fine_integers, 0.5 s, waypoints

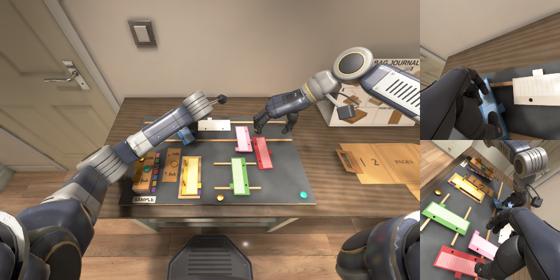R 442 -196 1068, 0 0 -100, 8 100 0, 63, tips 15 8 124, 24 86 125, 6 86 125, -10 40 66, -22 39 60. L 564 77 945, 0 1 -100, -86 -50 0, 20, tips 17 -23 106, 17 -71 107, 6 -44 74, -10 -41 65, -22 -39 59. Base. Head 0 54. Camera 107 -1 1479, 58 0 -81, 0 -100 0
44213,-19605,106810,1249,31386,61,6293,1471,789,12419,2398,8573,12527,647,8591,12531,-960,4021,6566,-2167,3915,5970,56397,7727,94514,-27207,15624,57,1972,1665,-2294,10617,1706,-7141,10733,646,-4391,7390,-958,-4102,6473,-2151,-3949,5914,0,0,0,-8,9437

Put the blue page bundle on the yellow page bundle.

44204,-19605,106812,1248,31386,57,6284,1477,793,12420,2348,8618,12527,650,8626,12529,-959,4021,6572,-2152,3916,5980,56406,7723,94495,-27207,15621,56,8309,1684,911,12393,2178,-10299,12510,591,-9161,12499,-959,-4004,6619,-2150,-3902,5934,6,6,2,-5,9437
